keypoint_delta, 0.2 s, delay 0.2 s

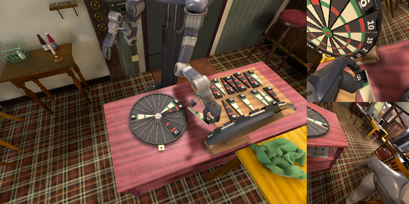R -311 703 942, 0 100 0, -50 0 -86, 96, tips 15 -12 123, 21 106 124, 4 106 125, -13 107 122, -28 104 102. L 297 784 427, 0 100 0, -73 0 68, 20, tips 15 -29 124, 24 -64 125, 7 -64 125, -10 -43 56, -22 -42 51. Base. Camera 887, -2 82 58, 100 3 0

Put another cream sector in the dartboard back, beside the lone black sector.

R500500500 L418507476511500486494499512t502477492i499511497m498512495r500501500l501500501 B500500500
